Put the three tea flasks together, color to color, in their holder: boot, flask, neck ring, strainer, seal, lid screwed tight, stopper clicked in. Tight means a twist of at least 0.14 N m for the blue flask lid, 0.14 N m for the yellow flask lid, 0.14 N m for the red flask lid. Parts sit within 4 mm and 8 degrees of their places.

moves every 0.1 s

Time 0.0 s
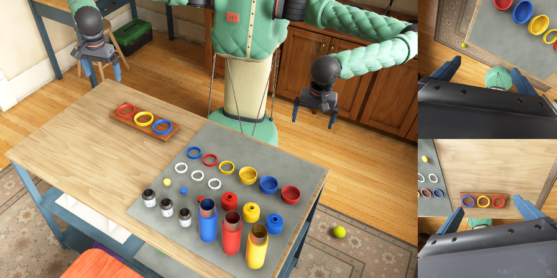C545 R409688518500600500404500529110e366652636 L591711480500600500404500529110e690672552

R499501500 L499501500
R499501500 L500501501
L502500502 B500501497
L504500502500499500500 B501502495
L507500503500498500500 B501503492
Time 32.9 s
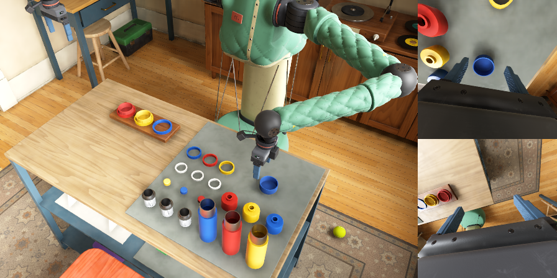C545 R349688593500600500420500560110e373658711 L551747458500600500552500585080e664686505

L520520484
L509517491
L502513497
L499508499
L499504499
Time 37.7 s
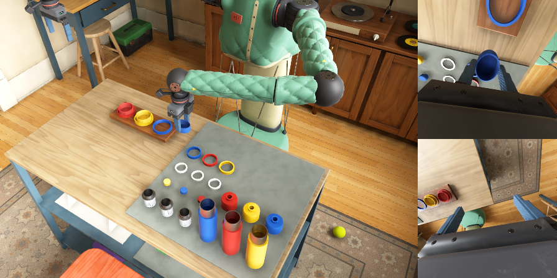C545 R348689593500600500420500560110e374658712 L474743515500600500552500585048e598684491

L455504533
L459508531e454498506
L464511527
L472513520
L480515515
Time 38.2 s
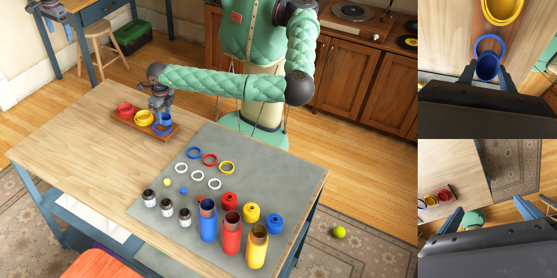C545 R349689594500600500420500560110e374657712 L455747529500600500552500585048e576686493

L488514507
L493513504
L497512501
L499510500
L500508499
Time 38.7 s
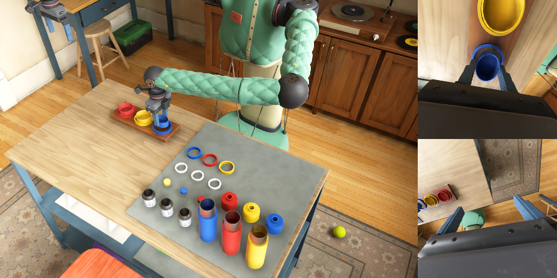C545 R349689594500600500420500560110e374657712 L452753531500600500552500585048e572690494

L500506499
L500505499
hold
L500502498
L500502498
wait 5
L501502499
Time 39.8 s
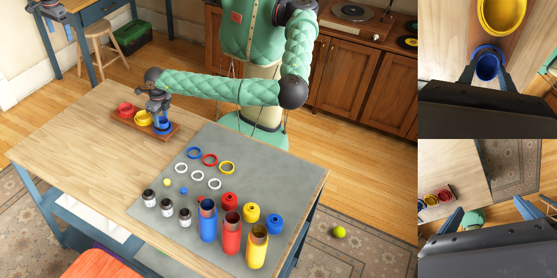C545 R349689594500600500420500560110e374657712 L452754531500600500552500585048e571691494

hold
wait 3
L501503499
L501505499
L501506498
L500509498
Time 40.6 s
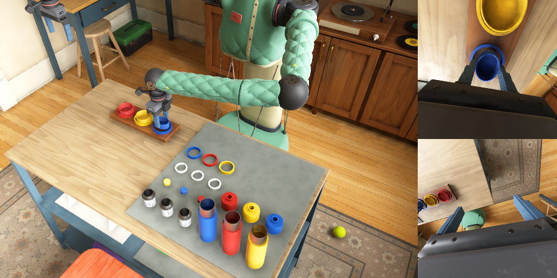C545 R349689594500600500420500560110e374657712 L453755531500600500552500585048e572691494

L500511499
L500510499
L500507499e499495500
Le499494500
hold
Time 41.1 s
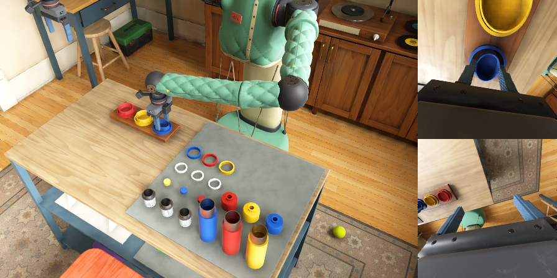C545 R349689594500600500420500560110e374658712 L453758531500600499552500585048e572692494

hold
hold
L500502499501500500529
hold
L500502499500500500500
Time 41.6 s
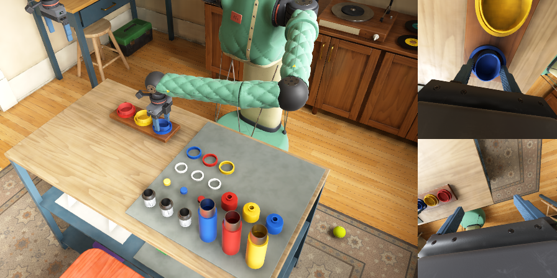C545 R349689593500600500420500560110e374657712 L453758531500600500552500585069e572692494

hold
hold
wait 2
L500497498
L500490497
L503480492
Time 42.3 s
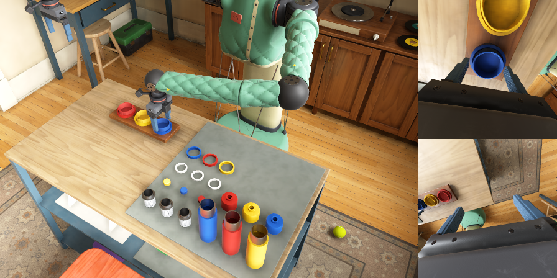C545 R349689593500600500420500560110e374657712 L453755531500600500552500585077e572691494

L507473485500500500490
L513471472
Re501500508 L519474460e528481494
L522477452e533484494
L522481451e532487495
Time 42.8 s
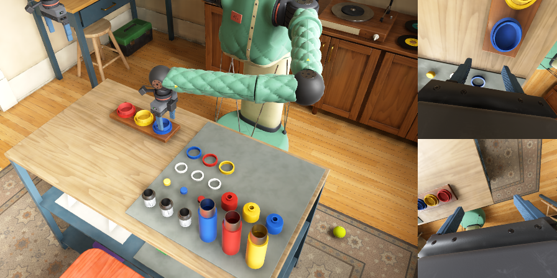C545 R349689593500600500420500560110e374657712 L460742516500600500552500585067e583684492

Re501502508 L523484450e531488495
L523486451e530489497
L523487450e528490498
L523485448e528489498
Re501500507 L524487448e526491499
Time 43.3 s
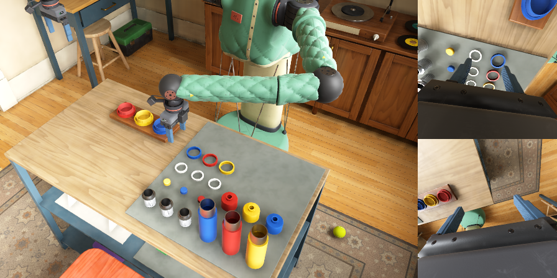C545 R348688594500600500420500560110e373657712 L474732488500600500552500585067e597680491

L523487449e525490500
L524490450e522495500
L523486449e519491500
L524488448e518492500
L524489449e518491501
